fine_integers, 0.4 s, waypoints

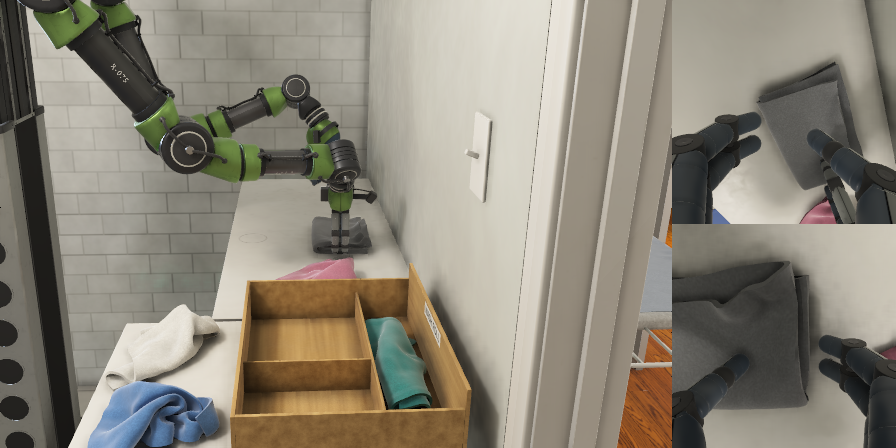R 614 63 33, 1 11 -99, -5 -99 -11, 61, tips 0 -40 146, 12 38 147, -12 39 147. L 590 249 133, 6 -3 -100, 86 -50 7, 40, tips 0 29 145, 12 -28 147, -12 -28 147. Base. Camera 494 -1484 602, 7 94 -32, 100 -7 1
61416,6276,3290,-30276,732,-53,6129,0,-3986,14566,1152,3847,14681,-1152,3858,14676,59046,24898,13261,26665,15397,589,3971,0,2894,14541,1152,-2819,14681,-1151,-2756,14693,0,0,0

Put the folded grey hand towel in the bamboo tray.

61435,6367,2672,-30265,753,-71,6158,0,-4013,14568,1151,3882,14684,-1151,3856,14679,59058,24899,13245,26654,15400,565,3956,0,2901,14536,1151,-2754,14672,-1151,-2766,14687,0,4,2
